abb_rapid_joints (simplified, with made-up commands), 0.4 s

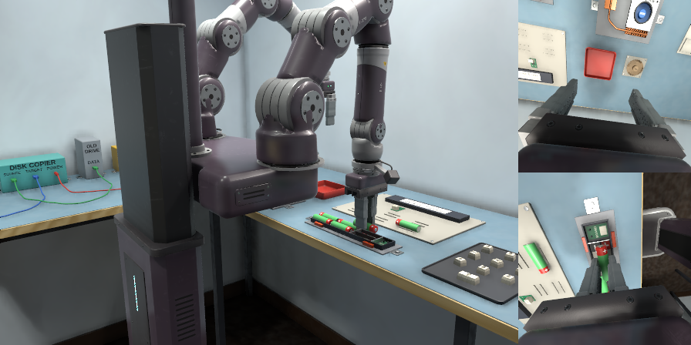R joints -9 34 20 129 2 -4 -84, 317 -147 44, 1 0 -100, -100 -2 -1, 17. L joints 6 27 14 84 0 56 -6, 503 235 236, 0 0 -100, 0 100 0, 94. Torso joints 727. Base. Camera -461 -868 431, 54 81 -24, 83 -56 -3
T_ROB_R: MoveAbsJ [-9.3,34.4,19.6,129.3,1.7,-3.8,-83.7], v10, fine, tool0;
T_ROB_R: g_MoveTo 17.2;
T_ROB_L: MoveAbsJ [5.9,26.7,13.7,83.8,0.0,55.8,-5.9], v10, fine, tool0;
T_ROB_L: g_MoveTo 94.0;
Set_torso [726.8];
Set_base [0.0,0.0,0.0];

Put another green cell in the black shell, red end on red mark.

T_ROB_R: MoveAbsJ [-9.8,34.7,19.5,130.5,2.5,-5.0,-84.1], v20, fine, tool0;
T_ROB_R: g_MoveTo 12.4;
T_ROB_L: MoveAbsJ [5.9,26.4,14.1,83.6,0.0,56.0,-6.0], v10, fine, tool0;
Set_torso [725.5];
